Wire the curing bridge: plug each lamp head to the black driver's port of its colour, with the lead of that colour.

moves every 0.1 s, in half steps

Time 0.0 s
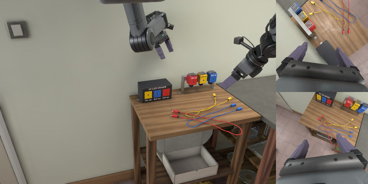C527 R588589448467579551567481572094e599486354 L540596559541591490445516418094e503555482

hold
B501498504
B502494513
B505488526
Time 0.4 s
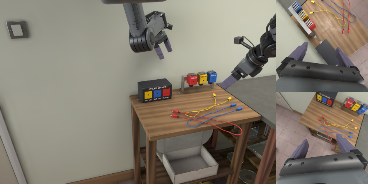C527 R588589449466579550565481574094e601486355 L537596559541591491447516417094e502555481

B507482540
B510477551
B512473560
B513470567
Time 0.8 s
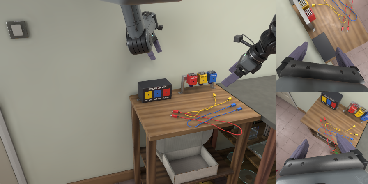C527 R590589456458579544552481583094e616486364 L522596556542591498461516409094e500555474

B514468572
B515466574
B515466574
B514468571
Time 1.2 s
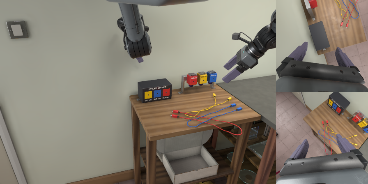C527 R590589466449580534532481593094e637486382 L501596548542590507483516403094e498555463

B513471566
B511474559
B509478549
B507483538
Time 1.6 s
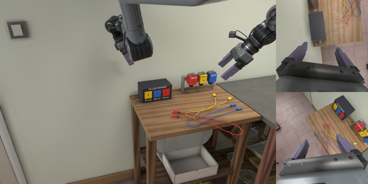C527 R589589473444580524516481597094e650486399 L487596539540591514499516401094e499555454

B505489525
B502495512
B500499505
B500499509
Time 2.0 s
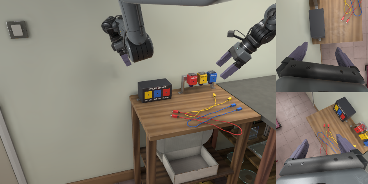C527 R588589475444579522512481597094e653486405 L484596537539591516503516401094e499555452

B500497518
B499494527
B499493535
B499492543
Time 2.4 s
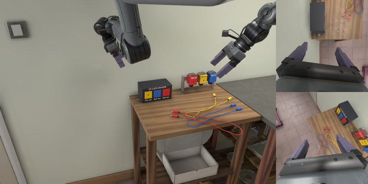C527 R582589478442579517503481598094e653486413 L473596531538591519512516402094e496555448

B499490551
B499489557
B500488563
B500487568
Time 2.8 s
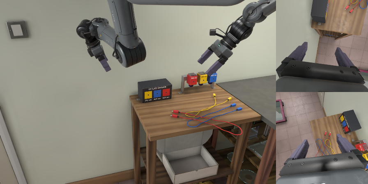C527 R570589484440579506486481597094e652486432 L453596516534591526529516406094e491555440

B499486572
B499486576
B499485579
B499485581
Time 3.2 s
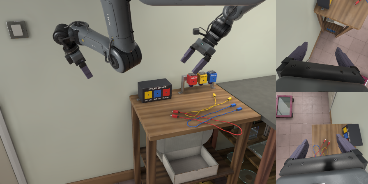C527 R553589489440579492463481591094e645486456 L432596492527591533551516415094e487555427

B499485581
B499485581
B499485579
B499485578
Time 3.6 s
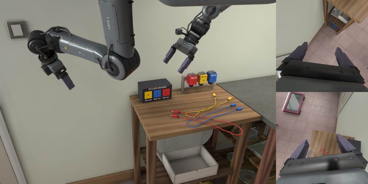C527 R535589488444579477442481579094e631486479 L416596462518591539570516430094e485555412

B499486575
B499486571
B500487566
B500489561
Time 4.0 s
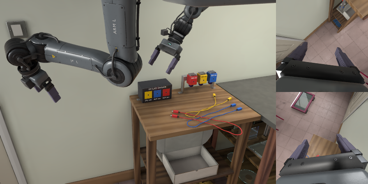C527 R519589485450580466426481565094e615486497 L409596434509591541583516447094e487555400

B499490554
B499491547
B499492540
B499494533
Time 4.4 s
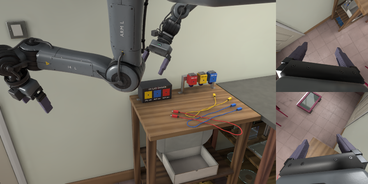C527 R510589481455580459418481554094e602486506 L408596415503591542590516459094e490555391

B500496525
B500497516
hold
hold
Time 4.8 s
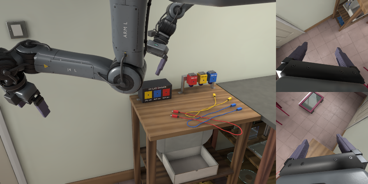C527 R507589479457580458416481551094e597486509 L408596409502591542591516462094e491555389

hold
hold
hold
R500502500 L500502500
R500512500e500512500 L500512500e500512500
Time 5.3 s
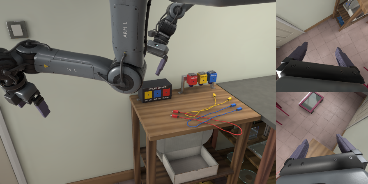C527 R507590479456579458416481551094e597486509 L408597410502591542591516462094e491555389

R500530500e500530500 L500528500e500530500
R501544498e500542500 L502544501e501540503
R500552500e498548499 L500552500e502540507
R499548502e498546499 L500548500e500540506
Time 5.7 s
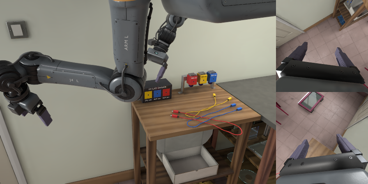C527 R507600479456579458416481551094e597495509 L408607410502591542591516462094e491562390

R500542500e500542500 L500542500e500540500
R500538500e502538501 L500538500e501540498
R500538500e500538500 L500540500e500540500
R500536500e502536501 L500538500e499540497
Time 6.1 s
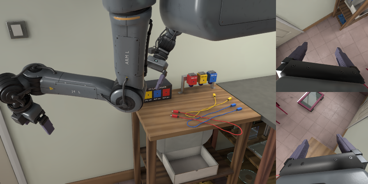C527 R507609479456579458416481551094e597504509 L408616409502591542591516462094e492571390

R500526500e504530501 L500526500e499542491
Le499526491
hold
hold
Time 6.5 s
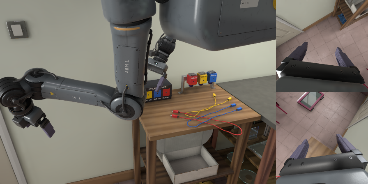C527 R507611479456579458416481551094e597507509 L408617409502591542591516462094e491577388

hold
hold
R520512510500504500460
R540522519501508498460
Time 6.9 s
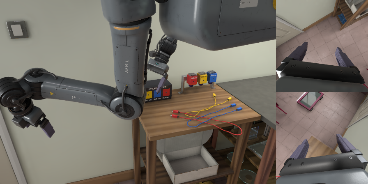C527 R510612481456580459417481553093e598508509 L408617409502591542591516462094e491577389

R548528525501518496460
R544530525500528494460
R543532527501536492460
R542532524501536492469
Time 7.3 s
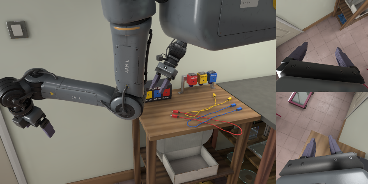C527 R520619486452582470430485570036e609511509 L408618409502591542591516462094e491577389

R544532525500536494500
R541532526500538494500
R541532526499538491500
R541534526499536491500
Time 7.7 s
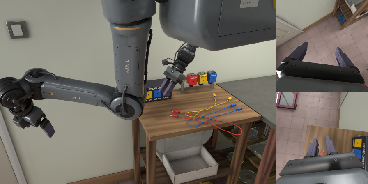C527 R529626492450585483451489587027e618515507 L408618409502591542591516462094e491577389

R541534526498536493500
R542534524498536493500
R544536525498536493500
R541536526498538495500
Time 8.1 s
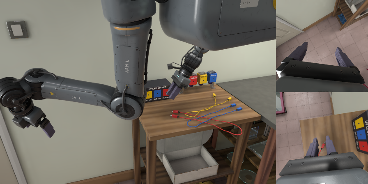C527 R538634498452587496477492597027e625519504 L408618409502591542591516462094e491577389

R541538526496538494500
R540538524496536494500
R538538525496536494500
R538540525496536494500e504520491
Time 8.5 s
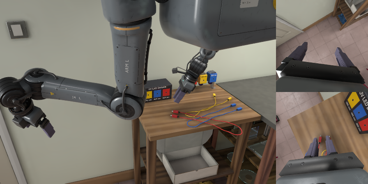C527 R547642503456590505504496600027e629524501 L408618409502591542591516462094e491577389

R534542523496536494500e498520493
R529542519493534495500
R521536517495528496500
R514530514497520497500
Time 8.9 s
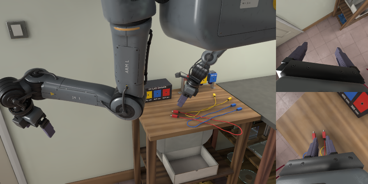C527 R553651507461591512527499596027e629528499 L408618409502591542591516462094e491577388

R507522509499514497500
R502516505498510499500
R499512502
R497510501500502500500
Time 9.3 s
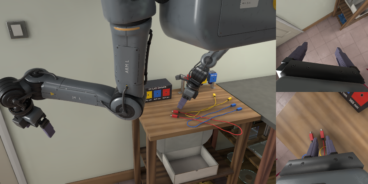C527 R553654508462592513533500594027e628531498 L408618409502591542591516462094e491577388

hold
hold
hold
R492516503500502500500
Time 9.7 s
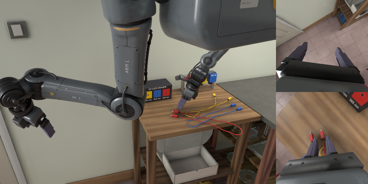C527 R553655509462592513534500594027e627532498 L408618410502591542591516462094e491577388

R485530507501504498500
R481536506
R485532505500502500473
R492524503
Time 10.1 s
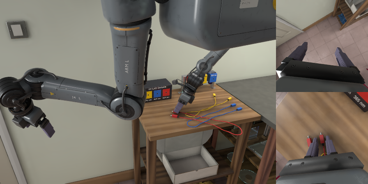C527 R549662510463592514536500593027e621537497 L408618410502591542591516462094e491577388

R495514502
R497506503
hold
hold
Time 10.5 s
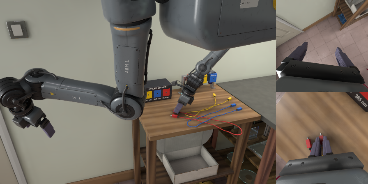C527 R549663510463592514536500593012e620538496 L408618409502591542591516462094e491577388

R509478504500504500500
R521456506500508500500
R536446518500520500500
R546450526500530500500
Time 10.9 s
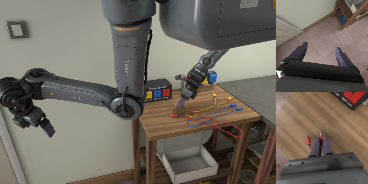C527 R555654513465592518546500589012e627533497 L408618410502591542591516462094e491577388

R552456532503536499500
R556462538503536499500
R558466543502538501500
R559470548502538501500e536474494
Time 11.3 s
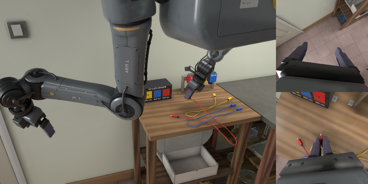C527 R567646522472591529569499572012e638527496 L408618409502591542591516462094e491577388

R559476548501538498500
R558478550501538498500
R555480553503538499500
R552484556503536499500
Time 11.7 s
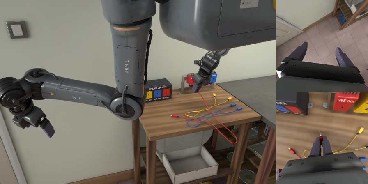C527 R580641533482591537587497550012e644523495 L408618409502591542591516462094e491577388

R545488556501534498500
R538492553500530500500
R524496543502524501500
R511500532503516499500
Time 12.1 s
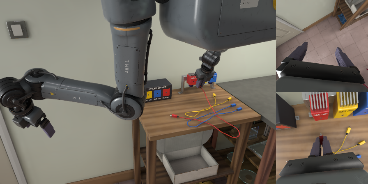C527 R587640543490591540595497531012e645522494 L408618410502591542591516462094e491577388

R502502522501510498500
R501500515500506500500
R498500510
R500500506
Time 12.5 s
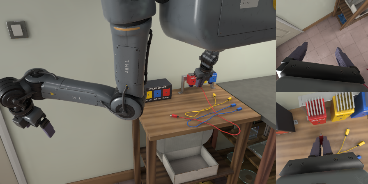C527 R587640546492591541596497527012e643523495 L408618409502591542591516462094e491577388

R499500504
hold
hold
hold
R495498513498502499500
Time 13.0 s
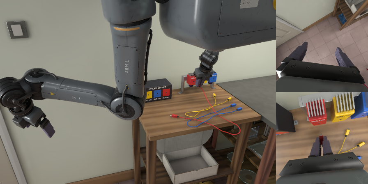C527 R587640547492591541596497527012e642523495 L408618409502591542591516462094e491577388

R492498527
R491498531
R493500523
R496500518
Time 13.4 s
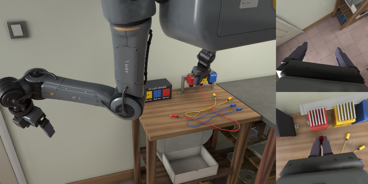C527 R585640552492591540596497526012e639524497 L408618409502591542591516462094e491577388

R496498516
R496496516502500501500
R496496518504500500500
R493494523506502502500
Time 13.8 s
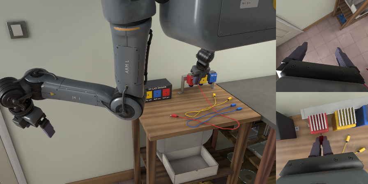C527 R584640555492591540596496527012e637524498 L408618409502591542591516462094e491577388

R490490533507502503500
R490488533
hold
hold
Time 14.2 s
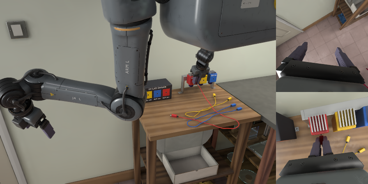C527 R584640556493591540596496526012e636525498 L408618409502591542591516462094e491577388

R486484542511502504500
R482480553513502505500
R481476561515502506500e484496509
R480474565516502508500
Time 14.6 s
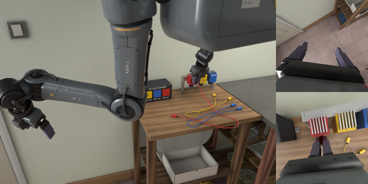C527 R584640557493591541596496526012e635524498 L408618408502591542591516462094e491577388

R480472565
R480472563 L496498516
R485480546511502504500
R492490527506502502500
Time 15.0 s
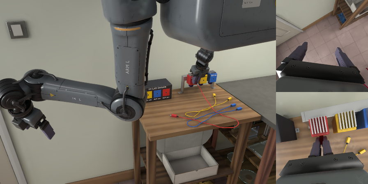C527 R584640557492591541596496526012e635524499 L408618408502591542591515462094e491577389

R496496509500500500500
R501502496498500499500
R501504492498500499500
hold
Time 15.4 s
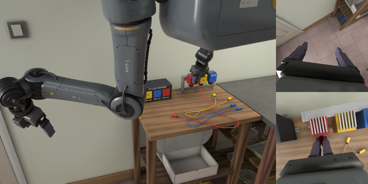C527 R584640557493591540596496526012e636524499 L408618410502591542591516462094e491576389

hold
R499502497500500500515
R500502500
hold
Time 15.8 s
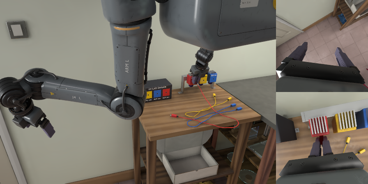C527 R584640557493591541596496526013e636524498 L408618410502591542591516462094e491577389

R500500500
hold
hold
hold
hold
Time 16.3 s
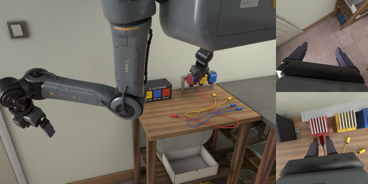C527 R584640557493591540596496526027e635524498 L408618410502591542591516462094e491577389

R499486480500498500500
R495472457500494500500
R485474439500482500500
R473484425499470502500
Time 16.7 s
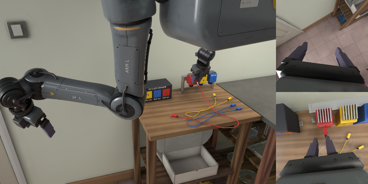C527 R581635547489591539593496535027e641521497 L408618410502591542591516462094e491577389

R465496418497464501500
R461504417497464501500
R455512417497462501500
R454516418499462502500
